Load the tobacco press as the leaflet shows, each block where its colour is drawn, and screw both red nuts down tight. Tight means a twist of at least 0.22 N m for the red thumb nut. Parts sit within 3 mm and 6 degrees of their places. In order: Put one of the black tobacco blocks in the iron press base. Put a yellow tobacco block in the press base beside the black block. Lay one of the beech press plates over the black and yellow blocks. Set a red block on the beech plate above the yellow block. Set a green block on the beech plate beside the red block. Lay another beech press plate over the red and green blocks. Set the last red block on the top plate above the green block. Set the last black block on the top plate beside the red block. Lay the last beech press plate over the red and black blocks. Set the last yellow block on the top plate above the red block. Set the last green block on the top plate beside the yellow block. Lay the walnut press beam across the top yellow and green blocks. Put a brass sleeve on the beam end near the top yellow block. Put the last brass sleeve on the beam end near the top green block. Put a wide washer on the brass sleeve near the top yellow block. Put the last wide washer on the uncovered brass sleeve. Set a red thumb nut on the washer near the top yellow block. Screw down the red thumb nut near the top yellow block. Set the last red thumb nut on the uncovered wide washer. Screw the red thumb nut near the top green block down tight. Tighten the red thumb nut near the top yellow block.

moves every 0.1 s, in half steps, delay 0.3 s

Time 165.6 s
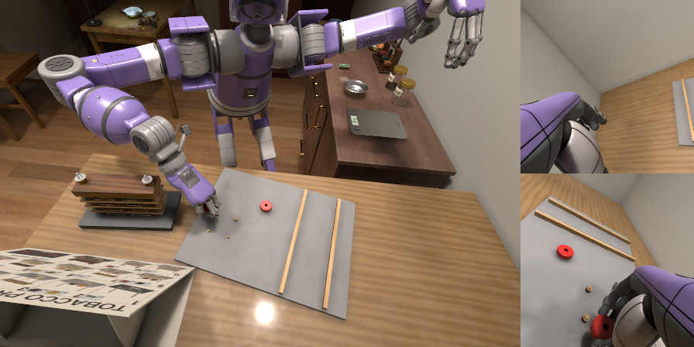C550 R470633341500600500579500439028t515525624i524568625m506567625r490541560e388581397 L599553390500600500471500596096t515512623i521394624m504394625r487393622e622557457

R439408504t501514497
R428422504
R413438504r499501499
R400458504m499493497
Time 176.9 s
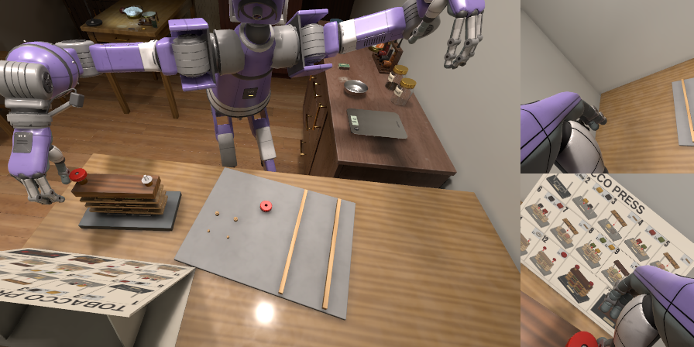C550 R397612338499600500502500400035t510526623i524576625m506576625r490541566e378586432 L598553390500600500471500596096t515512623i521394624m504394625r487393622e622557457

R538500502500488500500t510494501
R537498489500488500500t512499501
R531498481499488498500t511505501
R519500473499488498500t509510501
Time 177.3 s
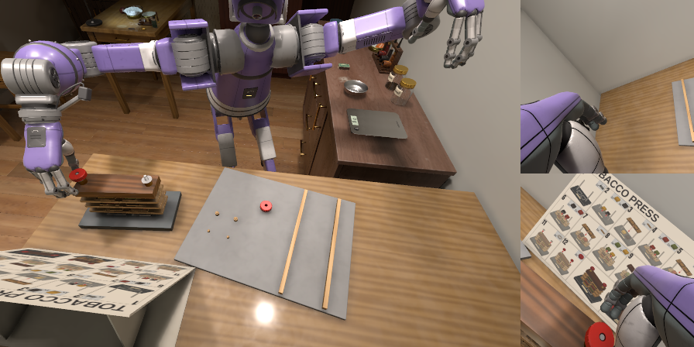C550 R403613341500600500512500401053t508508624i524576625m506576625r490541566e378587433 L598553391500600500471500596096t515512623i521394624m504394625r487393622e622557457

R507500471500486500500t505513500
R495500472500486500500t500515500
R484500476500488500500t497514499
R475500487500488500500t492511499
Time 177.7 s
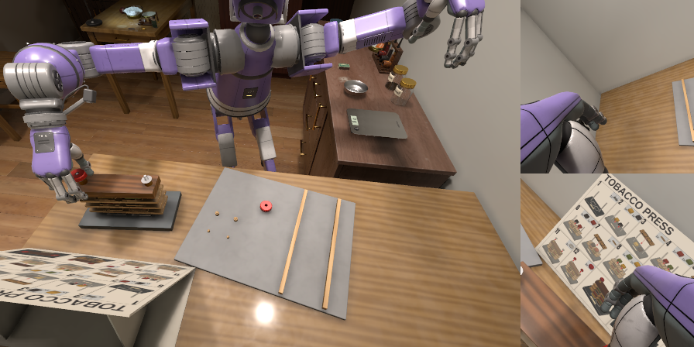C550 R407613337500600500522500402053t523508625i524576625m506576625r490541566e378585427 L599553391500600500471500596096t515512623i521394624m504394625r487393622e622557457

R470502500500486500500t490505499
R472502511500486500500t490499500
R477504523500486500500t490494501
R486504529500486500500t492489502
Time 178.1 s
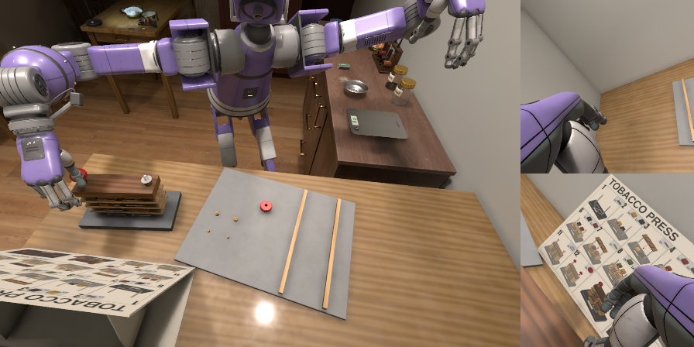C550 R403612333500600500531500405034t523528623i524576625m506576625r490541566e379585425 L599553390500600500471500596096t515512623i521394624m504394625r487393622e622557457

R496504536500486500500t494485502
R508502540500488500500t499483502
R515502541500488500500t503484502e500514530
R510496535501492497500t507488501e500514522
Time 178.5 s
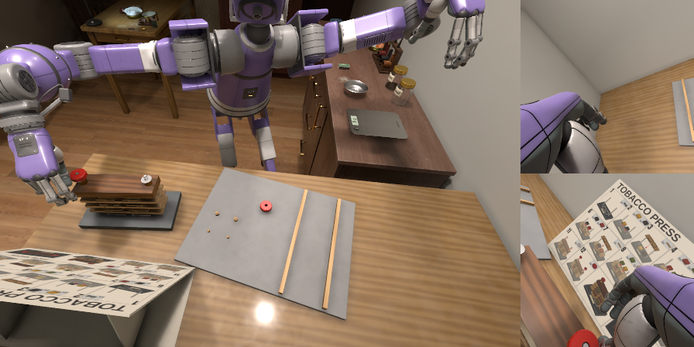C550 R400613338499600500540500408034t508527623i524576625m506576625r490541566e378586429 L598553390500600500471500596096t515512623i521394624m504394625r487393622e622557457

R499490524t507494501
R495494513t504502500
R497498503500500500500t502506500
hold
